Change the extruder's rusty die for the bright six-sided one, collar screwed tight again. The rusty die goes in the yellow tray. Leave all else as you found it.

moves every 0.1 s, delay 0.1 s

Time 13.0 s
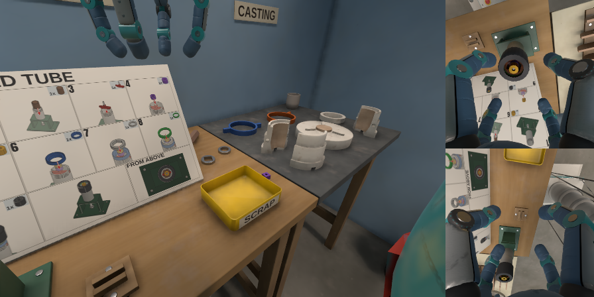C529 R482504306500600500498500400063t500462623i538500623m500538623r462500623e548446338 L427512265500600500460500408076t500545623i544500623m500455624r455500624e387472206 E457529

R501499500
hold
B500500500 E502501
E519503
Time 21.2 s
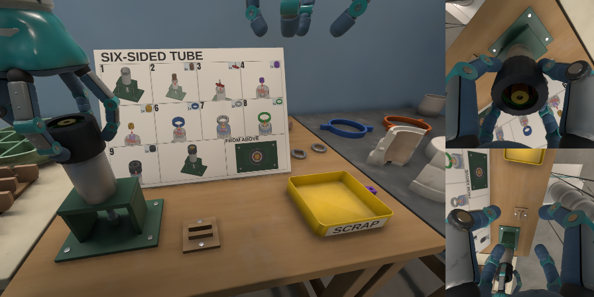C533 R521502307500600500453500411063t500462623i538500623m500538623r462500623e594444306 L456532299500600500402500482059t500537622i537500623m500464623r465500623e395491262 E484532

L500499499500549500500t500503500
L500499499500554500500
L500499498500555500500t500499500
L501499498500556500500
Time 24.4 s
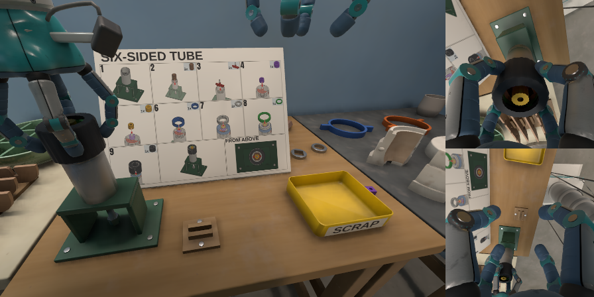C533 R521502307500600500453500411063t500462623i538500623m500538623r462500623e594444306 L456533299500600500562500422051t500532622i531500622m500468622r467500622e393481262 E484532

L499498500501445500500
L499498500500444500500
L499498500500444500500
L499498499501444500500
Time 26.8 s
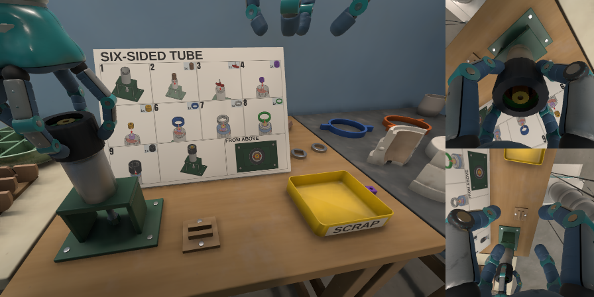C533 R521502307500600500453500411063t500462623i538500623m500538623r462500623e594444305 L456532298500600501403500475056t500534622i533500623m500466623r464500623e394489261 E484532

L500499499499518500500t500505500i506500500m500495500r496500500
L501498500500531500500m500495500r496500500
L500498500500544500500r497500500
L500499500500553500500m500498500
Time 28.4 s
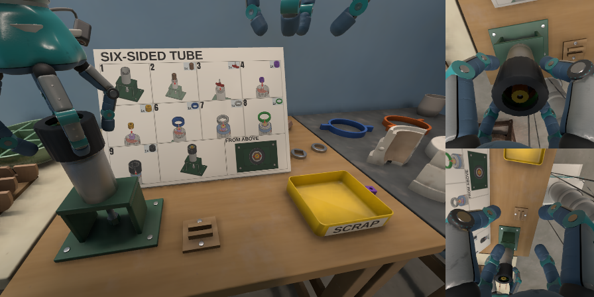C533 R521502307500600500453500411063t500462623i538500623m500538623r462500623e594444306 L456532298500600500577500563067t500540622i540500623m500460623r460500623e393483262 E484532

L500499499500556500500
L500499499500556500500
L500498500500555500500
L500498500500555500500
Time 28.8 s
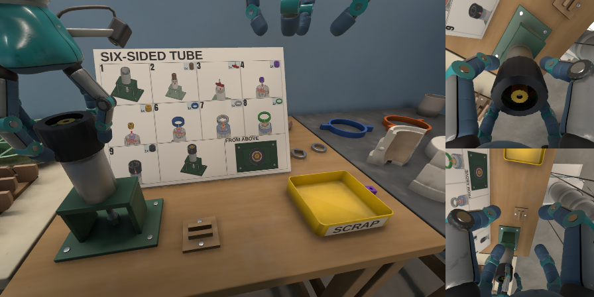C533 R521502307500600500453500411063t500462623i538500623m500538623r462500623e594444306 L456532298500600500599500486067t500540622i540500623m500460623r460500623e393482262 E484532

L500498499500555500500
L500499499500550500500t500496500i495500500m500505500r505500500
L501499499500539500500
L501499499500524500500
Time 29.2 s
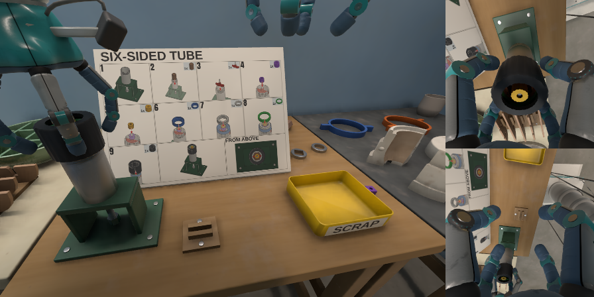C533 R521502307500600500453500411063t500462623i538500623m500538623r462500623e594444306 L455532298500600500560500420066t500539622i539500623m500460623r460500623e393480262 E484532

L501499499500511500500t500496500i495500500m500505500r505500500
L500499499i496500500m500505500r505500500
Lt500496500i501500500
Lt500494499i490500498m500510498r510500498
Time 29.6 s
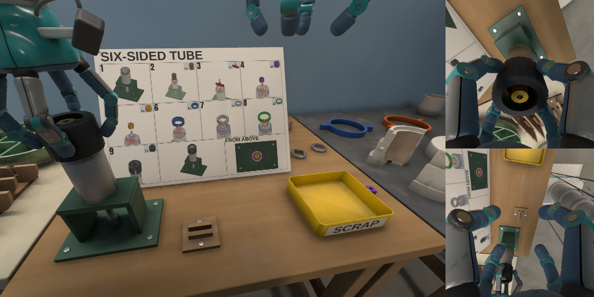C533 R521502307500600500453500411063t500462623i538500623m500538623r462500623e594444306 L456532298500600500540500409056t500535623i535500623m500465623r465500623e393480262 E484532

Lt500479492i469500487m500530487r530500487
Lt500467484i454500472m500545472r544500473
L500499499t500465480i452500466m500547467r547500467
Li453500467m500546468r546500468
L500499499t500466481i453500468
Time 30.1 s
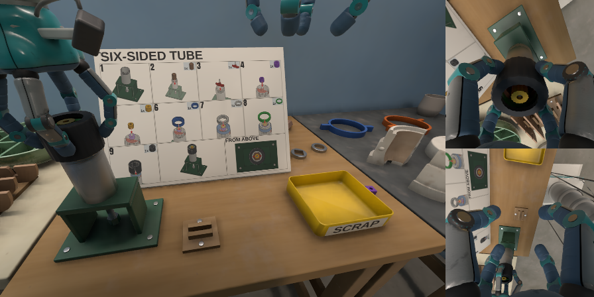C533 R521502307500600500453500411063t500462623i538500623m500538623r462500623e594444306 L456532298500600500541500409051t500532622i533500622m500468622r468500622e393480262 E484532

Lr546500469
hold
L499499499500498500500
L499499499500488500500
L500499499500476500500
L500499499500462500500
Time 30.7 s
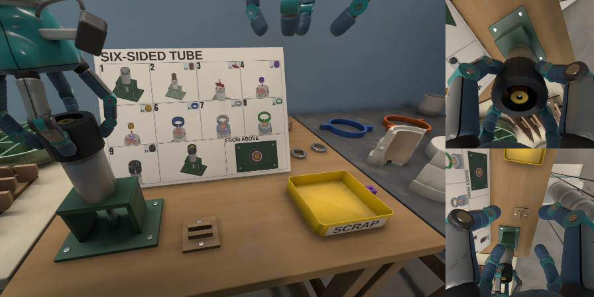C533 R521502307500600500453500411063t500462623i538500623m500538623r462500623e594444306 L456532298500600500547500412051t500532622i533500622m500468622r468500622e392480262 E484532

L500499498500451500500
L500498498500446500500
L500498498500444500500
L500499498500444500500
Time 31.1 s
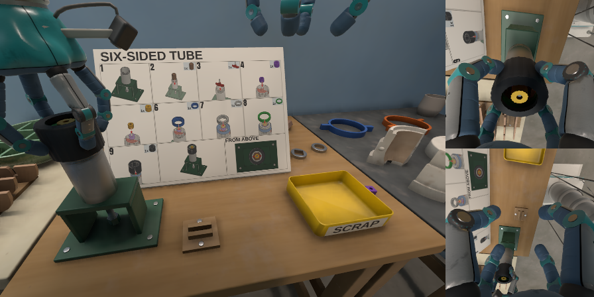C533 R521502307500600500453500411063t500462623i538500623m500538623r462500623e594444305 L456532298500600500592500460051t500532622i533500622m500468622r468500622e393481262 E484532

L500499498500444500500
L500498498500444500500
L500499498500445500500e501506500
L500499498500445501500
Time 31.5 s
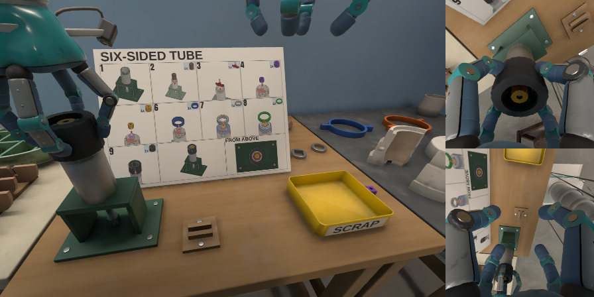C533 R521502307500600500453500411063t500462623i538500623m500538623r462500623e594444305 L456532298501600500595499531051t500532622i533500622m500468622r468500622e393482262 E484532

L500498498500444501500
L500499498500444500500
L500499498500445500500
L500498498500445500500
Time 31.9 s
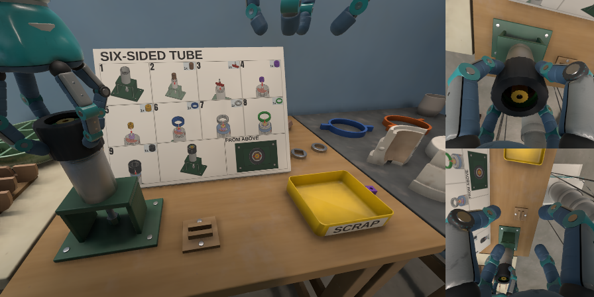C533 R521502307500600500453500411063t500462623i538500623m500538623r462500623e594444305 L456531298500600500532500595051t500532622i533500622m500468622r468500622e393484262 E484532

L500499498500444501500
L500499498500444501500
L500499499500444500500
L500499499500444500500
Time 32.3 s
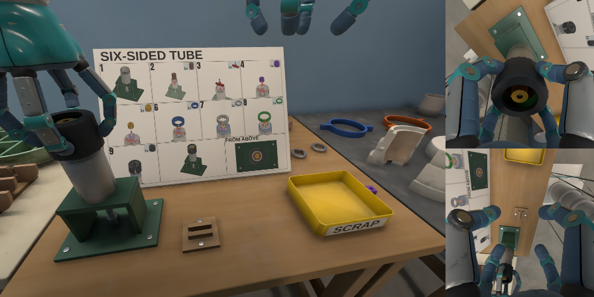C533 R521502307500600500453500411063t500462623i538500623m500538623r462500623e594444305 L456531298500600500452500588051t500532622i532500622m500468622r468500622e393485262 E484532

L500499499500445500500
L500499499500445501500
L500499499500446501500e502508500
L500499499500455500500
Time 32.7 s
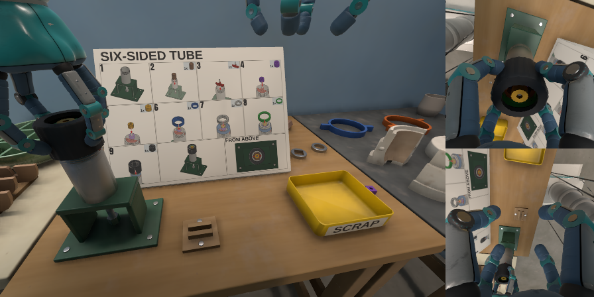C533 R521502307500600500453500411063t500462623i538500623m500538623r462500623e594444306 L456531298500600500406500535051t500532622i532500622m500468622r468500622e394487262 E484532

L500499499500468500500t500473488i461500479m501538480r538500480
L500499499500483500500t500490497i485500496m500515496r515500496
L500499499500494500500t500501500i501500500m500499500r499500500
Lt500502500i502500500m500498500r498500500
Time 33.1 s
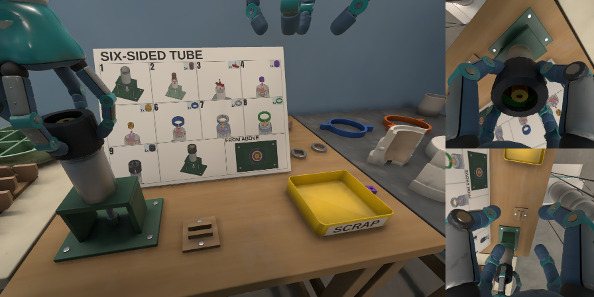C533 R521502307500600500453500411063t500462623i538500623m500538623r462500623e594444305 L456531299500600500403500476052t500533622i533500623m500467622r467500622e394489262 E484532

L500499499500502500500t500503500i503500500m500498500r498500500
L500499499500512500500t500503500i503500500m500497500r497500500
L500499499500524500500t500505500i505500500m500495500r495500500
L500499499500538500500m500495500r495500500
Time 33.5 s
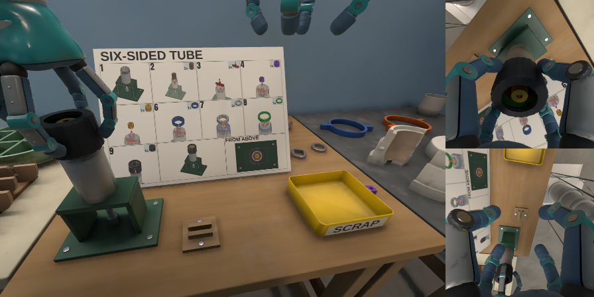C533 R521502307500600500453500411063t500462623i538500623m500538623r462500623e594444305 L456531298500600500402500482059t500536622i536500623m500464623r464500623e394489261 E484532

L501498499500549500500t500502500m500497500
L501498499500554500500t500501501
L500498499500555500500
L500499499500556500500
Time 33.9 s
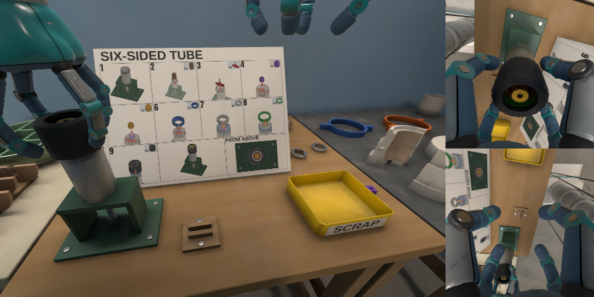C533 R521502307500600500453500411063t500462623i538500623m500538623r462500623e594444305 L456531298500600500412500547066t500540622i540500623m500460623r460500623e394487262 E484532

L500499499500556500500
L500498499500556500500
L500498499500555500500
L500499499500555499500
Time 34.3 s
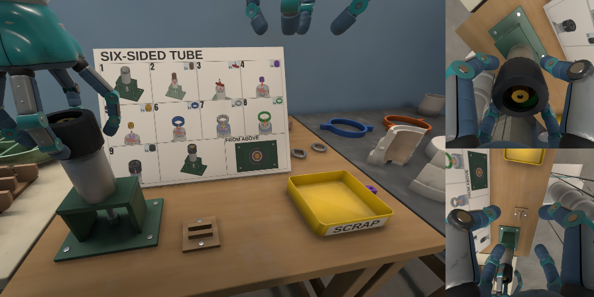C533 R521502307500600500453500411063t500462623i538500623m500538623r462500623e594444305 L456531298500600500475500597067t500540623i540500623m500460623r460500623e393485262 E484532

L500499499500556499500
L500498499500556500500
L501498499500555500500
L501499499500555500500
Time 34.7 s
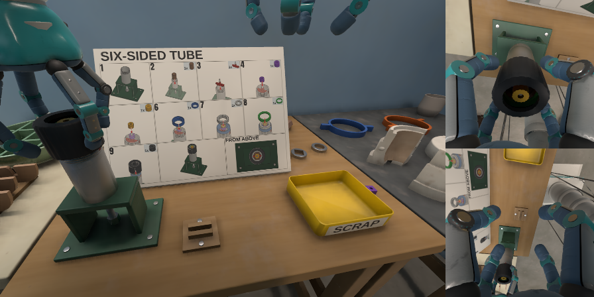C533 R521502307500600500453500411063t500462623i538500623m500538623r462500623e594444306 L456531298500600500554500584067t500540623i540500623m500460623r460500623e393483262 E484532

L500499499500556500500
L500498499500556500500
L500498499500555500500
L500499499500555500500
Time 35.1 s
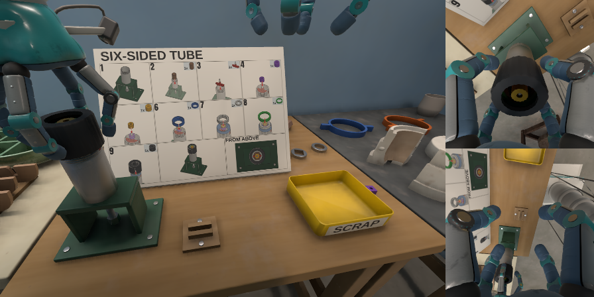C533 R521502307500600500453500411063t500462623i538500623m500538623r462500623e594444306 L456531298500600500598500517067t500540623i540500623m500460623r460500623e393482262 E484532

L500499499500556500500
L500499499500556500500
L500498499500554500500t500496500i496500500m500504500r504500500
L500498499499544500500t500495500
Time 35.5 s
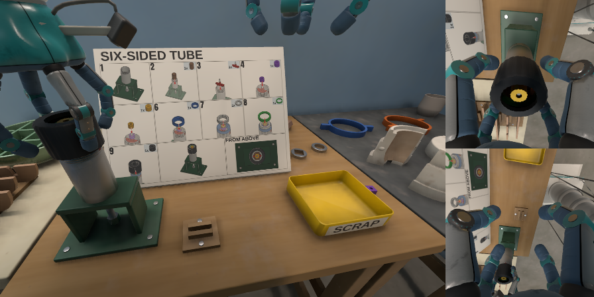C533 R521502307500600500453500411063t500462623i538500623m500538623r462500623e594444306 L456531298500600500580500439067t500540623i540500623m500460623r460500623e393481262 E484532

L501499500499532500500t500495500i495500500m500505500r504500500
L501499500500517500500t500495500i496500500m500504500r504500500
Lt500495500i496500500m500504500r504500500
Lt500499500i496500500m500504500r504500500
